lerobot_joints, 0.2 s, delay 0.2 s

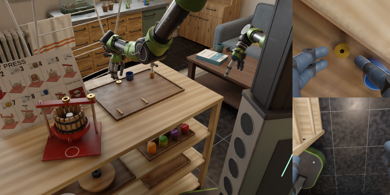R joints 7 27 57 33 -106 53, 595 -223 45, 5 2 -100, 52 -85 1, 126, tips 0 -75 146, 12 74 147, -12 74 147. L joints 28 30 55 33 -69 112, 625 456 60, -5 4 -100, 84 -53 -7, 40, tips 0 29 146, 12 -28 147, -12 -29 147. Torso joints 717. Base. Camera -570 470 718, 82 -12 -56, -15 -99 0
{"right_j1.pos": 7.3, "right_j2.pos": 27.3, "right_j3.pos": 56.6, "right_j4.pos": 33.2, "right_j5.pos": -106.3, "right_j6.pos": 53.3, "right_grip.pos": 100, "right_thumb_x.pos": 0.0, "right_thumb_y.pos": -74.8, "right_thumb_z.pos": 145.6, "right_index_x.pos": 11.5, "right_index_y.pos": 73.6, "right_index_z.pos": 146.7, "right_middle_x.pos": -11.5, "right_middle_y.pos": 73.6, "right_middle_z.pos": 146.7, "left_j1.pos": 28.2, "left_j2.pos": 30.4, "left_j3.pos": 54.9, "left_j4.pos": 33.5, "left_j5.pos": -68.9, "left_j6.pos": 111.8, "left_grip.pos": 32, "left_thumb_x.pos": 0.0, "left_thumb_y.pos": 29.1, "left_thumb_z.pos": 145.7, "left_index_x.pos": 11.5, "left_index_y.pos": -27.9, "left_index_z.pos": 146.7, "left_middle_x.pos": -11.5, "left_middle_y.pos": -28.6, "left_middle_z.pos": 146.8, "t1.pos": 717.4, "forward.pos": 0.0, "left.pos": 0.0, "turn_left.pos": 0.0}

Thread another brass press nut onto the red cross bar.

{"right_j1.pos": 7.3, "right_j2.pos": 27.2, "right_j3.pos": 56.8, "right_j4.pos": 33.2, "right_j5.pos": -106.4, "right_j6.pos": 53.3, "right_grip.pos": 100, "right_thumb_x.pos": 0.0, "right_thumb_y.pos": -74.8, "right_thumb_z.pos": 145.6, "right_index_x.pos": 11.5, "right_index_y.pos": 73.6, "right_index_z.pos": 146.8, "right_middle_x.pos": -11.5, "right_middle_y.pos": 73.6, "right_middle_z.pos": 146.8, "left_j1.pos": 28.1, "left_j2.pos": 32.7, "left_j3.pos": 45.1, "left_j4.pos": 35.1, "left_j5.pos": -63.2, "left_j6.pos": 107.1, "left_grip.pos": 34, "left_thumb_x.pos": 0.0, "left_thumb_y.pos": 29.7, "left_thumb_z.pos": 145.7, "left_index_x.pos": 11.5, "left_index_y.pos": -28.6, "left_index_z.pos": 146.6, "left_middle_x.pos": -11.5, "left_middle_y.pos": -29.3, "left_middle_z.pos": 147.1, "t1.pos": 717.4, "forward.pos": 0.0, "left.pos": 0.2, "turn_left.pos": 0.0}
